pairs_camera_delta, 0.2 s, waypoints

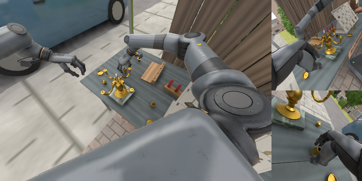R -86 -171 743, 0 51 86, -92 33 -20, 46, tips 17 15 124, 26 78 125, 6 78 124, -13 40 67. L -318 -96 512, 27 63 73, -90 44 -4, 17, tips 17 -30 124, 25 -63 125, 6 -63 125, -13 -40 67. Base. Head -23 59. Camera 590, 0 -51 -86

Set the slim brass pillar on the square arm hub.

R: position x=+0 y=+0 z=+0 grip=-11 thumb thumb_x=+0 thumb_y=+8 thumb_z=+0 index index_x=+0 index_y=-5 index_z=+0 middle middle_x=+0 middle_y=-5 middle_z=+0 ring ring_x=+0 ring_y=+0 ring_z=-1 | L: position x=+0 y=+0 z=+0 thumb thumb_x=+0 thumb_y=+0 thumb_z=+0 index index_x=+0 index_y=+0 index_z=+1 middle middle_x=+0 middle_y=+0 middle_z=-1 ring ring_x=+0 ring_y=+0 ring_z=+0 | base forward=+0 left=+0 turn_left=+0.0
